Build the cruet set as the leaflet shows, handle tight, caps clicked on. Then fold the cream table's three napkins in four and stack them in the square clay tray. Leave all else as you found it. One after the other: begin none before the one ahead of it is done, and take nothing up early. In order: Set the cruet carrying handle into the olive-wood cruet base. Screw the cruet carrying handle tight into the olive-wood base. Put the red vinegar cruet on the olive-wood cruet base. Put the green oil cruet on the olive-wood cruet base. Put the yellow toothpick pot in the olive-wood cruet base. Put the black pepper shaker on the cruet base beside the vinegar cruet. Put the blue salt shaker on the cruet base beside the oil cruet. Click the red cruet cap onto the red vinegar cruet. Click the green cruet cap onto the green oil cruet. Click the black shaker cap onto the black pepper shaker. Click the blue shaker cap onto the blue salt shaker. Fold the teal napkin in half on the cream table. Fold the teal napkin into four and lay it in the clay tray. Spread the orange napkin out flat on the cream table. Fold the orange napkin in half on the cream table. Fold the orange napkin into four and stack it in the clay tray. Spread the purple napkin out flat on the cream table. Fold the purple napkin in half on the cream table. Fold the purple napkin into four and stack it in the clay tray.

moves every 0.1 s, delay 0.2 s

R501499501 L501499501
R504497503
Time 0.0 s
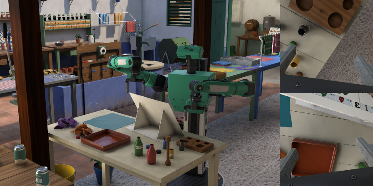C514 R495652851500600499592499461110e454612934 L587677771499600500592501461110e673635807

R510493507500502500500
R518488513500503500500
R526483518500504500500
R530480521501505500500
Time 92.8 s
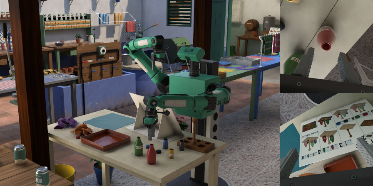C514 R535619879503600502551500414110e486584954 L519688730500600500469500405045e605645766

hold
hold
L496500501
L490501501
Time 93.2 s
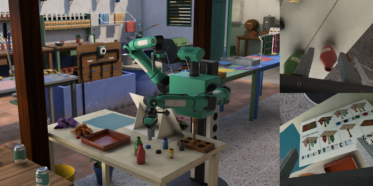C514 R535620879503600502551500414110e486585954 L519688730500600500469500405045e605645766

L483503502
L479505502
L480508502
L485510501
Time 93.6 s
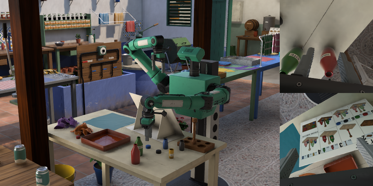C514 R535620879503600502551500414110e486585954 L514690730500600500469500405045e599645769

L493511501
L498509501
L501505500
hold
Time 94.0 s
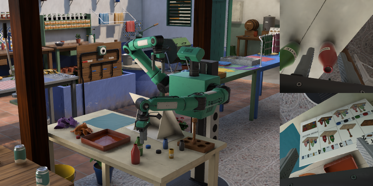C514 R535620879503600502551500414110e486584954 L508694730501600500469500405045e591648774

hold
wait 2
L502499501
L503499501
hold
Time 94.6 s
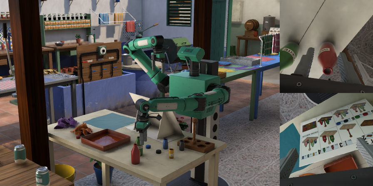C514 R535620879503600502551500414110e486584954 L508695730500600500469500405045e590648774

hold
hold
B503497500
B510488500
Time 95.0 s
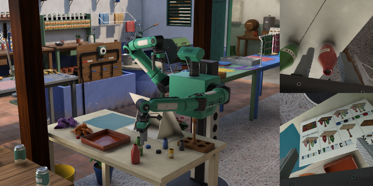C514 R535620879503600502551500414110e486585954 L509695730500600500469500405045e591648773

B517479500
B519476500
L497500502500500500500 B514482499
hold
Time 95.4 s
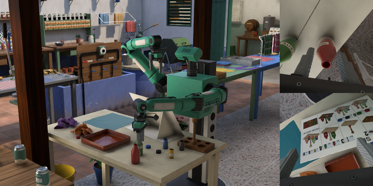C514 R528619879503600502551500414110e480584954 L502695730500600500469500405045e585649774

hold
hold
hold
hold
